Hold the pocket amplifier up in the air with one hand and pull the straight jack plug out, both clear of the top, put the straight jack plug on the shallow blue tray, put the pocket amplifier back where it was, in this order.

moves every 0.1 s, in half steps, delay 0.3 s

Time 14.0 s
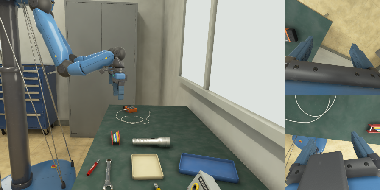C512 R463564528500600500536500407094e388528542 L440564639500600500464500593094e362522645

hold
B500498501
B500494502
B500488503
B499482505
B499476508
B499470509
B499465510
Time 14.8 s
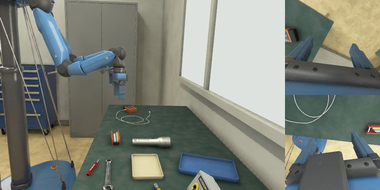C512 R465563527500600500537500407094e389528540 L441564637500600500463500593094e363522643

B499461512
B499457513
B499453514
B499449516
B499447516
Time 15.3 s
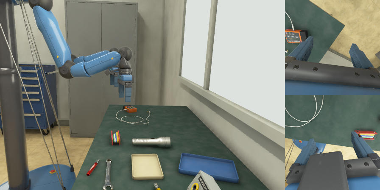C512 R475564513500600500541500409094e399528523 L446564622500600500459500591094e368522624

B499446516
B499444517
B499444517
B499444517
B499445517
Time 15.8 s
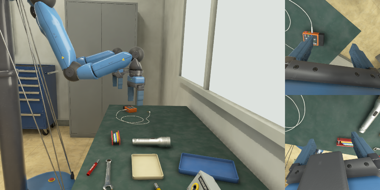C512 R489564497500600500546500411094e411528505 L454564604500600500454500589094e374522605

B499447516
B499449515
B499451515
L499500502 B499455514
B500459512
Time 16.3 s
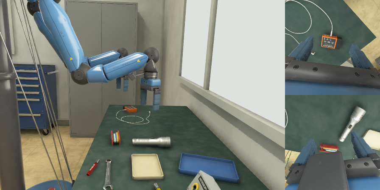C512 R506564479500600500552500414094e427528482 L464564584500600500448500585094e385522579

B500464511
B499469510
B499473508
R496496502 B499479506
B499485505
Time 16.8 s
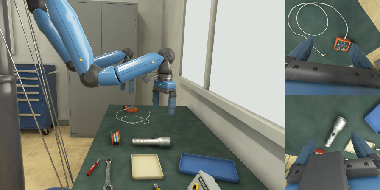C512 R520564467500600500556500417094e442528465 L472564570500600500444500583094e394522560

B500491503
hold
hold
hold
hold
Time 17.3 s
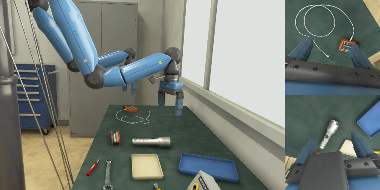C512 R525564462500600500557500418094e448528458 L476564564500600500442500582094e398522552

hold
hold
hold
hold
hold
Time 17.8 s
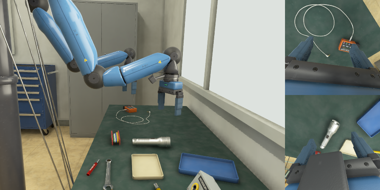C512 R524564463500600500557500418094e448528458 L475564565500600500442500582094e398522552

R499500513503500499500 L497500505500496500500
R500502528504500500500 L498500508497490501500
R500504551507500500500 L497498517497482501500
R500504574513500498500 L496498526497476501500
R497506591516500500500 L496500530495470501500
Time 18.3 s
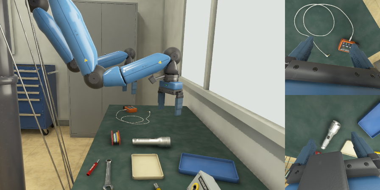C512 R524564465500600501557501418094e448528458 L475564565500600500440500580094e398522552

R492504600518500501500 L494500534493468500500
R485502603518500501500 L494500534495466501500
R481502603517500503500 L492500533495466501500
R476502600518500506500 L492498533495466501500
R472500598519500507500 L494498534495466501500
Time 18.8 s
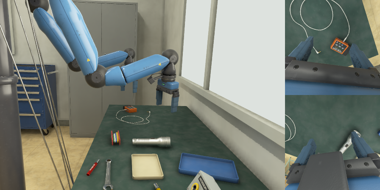C512 R523565491500599516557513419094e448528464 L474564574500600494419503559094e398521557

R465498598518502508500 L496502535495466501500
R461496598517502510500 L496504535495466501500
R457496596517500510500 L494508534495466501500
R453494591516502512500 L494516534495466501500
R448492588517502515500 L495520532494468499500
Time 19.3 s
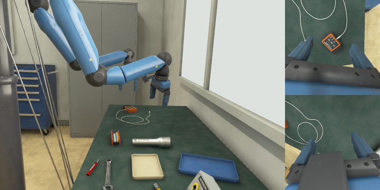C512 R515566516494595530555528422094e447527469 L472564582501599489405504532094e398520561

R444492586517500515500 L495524532496468500500
R441490584514500515500 L496526535495466501500
R439490580513502517500 L496524535495466501500
R444490571511502516500 L494524534495466501500
R450490556508500514500 L494524534495466501500
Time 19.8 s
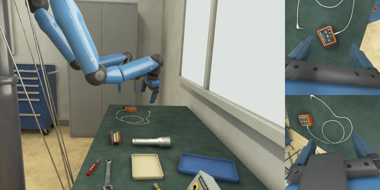C512 R501564541482588543550546427094e445527474 L471570592504599484400504500094e397520566

R467492536506500510500 L496524535495466501500
R481496517503500507500 L496524535496466500500
R492498505 L496522530496470500500
L496518526496474500500
R500500500 L498512520497480501500
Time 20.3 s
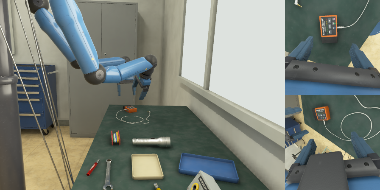C512 R488562556472582550542557430094e443527478 L470577603509598481407502463094e396518572

L498508511499488502500
L500504504
hold
hold
L500498500
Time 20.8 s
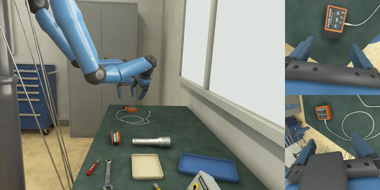C512 R488562557471582550542558430094e443527478 L469581607512597480414500449094e396517574

hold
hold
L500498500
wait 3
L500508496
L501520491
L503536488
L505550487
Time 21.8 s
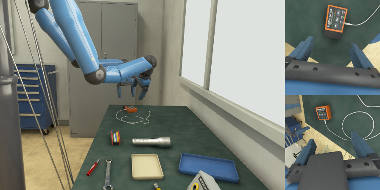C512 R488562557471582550542558430094e443527478 L469581607512597480414500449094e396517574

L507556488
L506552490
L505542491
L504530493501498498460
L502518497501498498460
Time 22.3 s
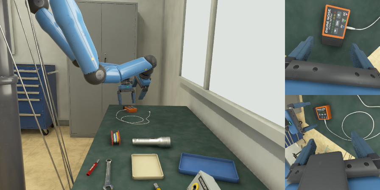C512 R488562557471582550542558430094e443527478 L471593604512597480414500449094e398516574

L499510497500500500460
L501504498
L501502498500500500460
L500500500500500500460
L498498499500500500490
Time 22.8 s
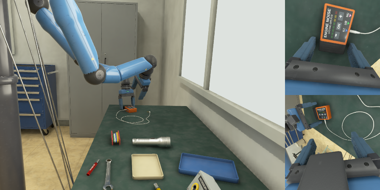C512 R488562557471582550542558430094e443527478 L471600603512597480414500449076e401514575

L498498499500500500490
L500498500500500500490
hold
hold
hold
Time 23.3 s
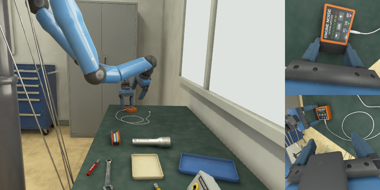C512 R488562557471582550542558430094e443527478 L471600603512597480414500449059e401514575

hold
R500498500500500500460 L500490500
R497500501500500500460 L501480498498500499500
R494502506500500500460 L504464493497500498500
R489504514 L509446485493500496500
R481506528500500500460 L521432468485498494500
R475510539500502500462 L531430456480498490500
R471510541 L537438450477498488500
